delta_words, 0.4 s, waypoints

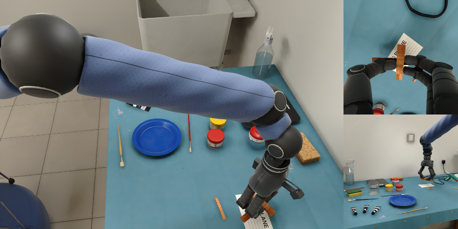R 235 762 414, 0 100 -1, -79 -1 -61, 13, tips 0 -20 158, 15 16 160, -15 15 160. Camera 817, -1 71 71, 100 1 0

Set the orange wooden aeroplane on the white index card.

R left 5 down 36 near 3 close 13t500502499i500499499m500498499
